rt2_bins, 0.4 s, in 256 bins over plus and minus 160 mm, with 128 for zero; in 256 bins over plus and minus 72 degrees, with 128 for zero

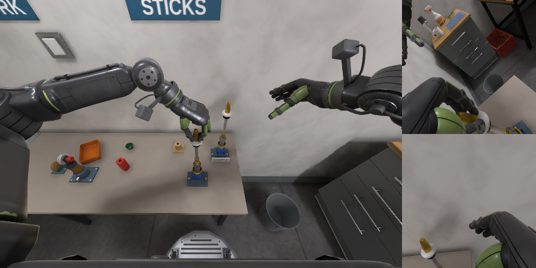R 461 -222 404, 23 63 -74, 94 -34 0, 96, tips 15 -12 123, 21 106 124, 4 106 125, -13 107 122, -28 104 102. L 400 15 321, 3 -1 -100, 12 99 -1, 5, tips 26 -37 123, 23 -59 126, 5 -55 124, -10 -40 58, -21 -40 53. Base. Head 0 49. Camera 101 -1 674, 66 0 -75, 0 -100 0

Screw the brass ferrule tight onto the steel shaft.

0 128 128 128 128 128 128 0 128 128 128 128 128 128 128 128 128 128 128 128 128 128 128 128 128 129 129 128 110 255 125 128 127 128 130 127 128 128 128 128 128 128 128 127 128 128 128 128 128 128
